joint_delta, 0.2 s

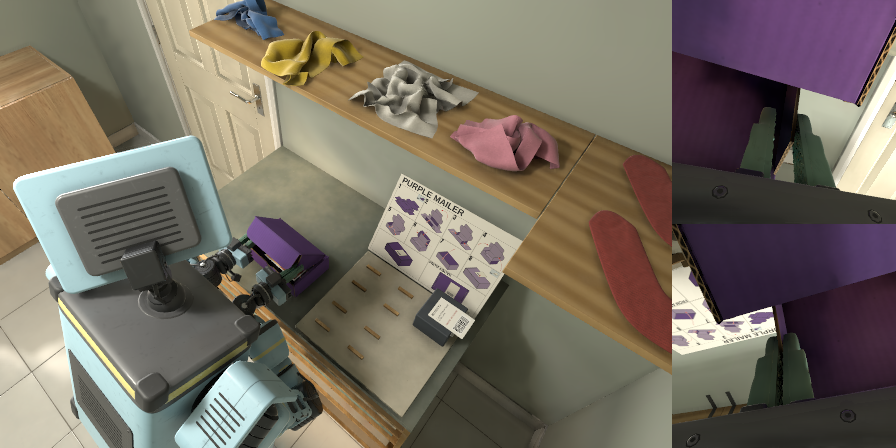R joints 44 4 -70 113 -62 -87 69, 454 15 961, 99 -10 -5, 10 99 7, 2. L joints 35 47 -54 138 -46 -73 82, 458 211 957, 100 6 -7, -7 99 -9, 16. Torso joints 440. Base. Camera 27 -499 2015, 47 40 -79, 65 -76 1

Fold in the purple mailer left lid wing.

R497501500506515504495498 L492503498510497493495499 B500500500
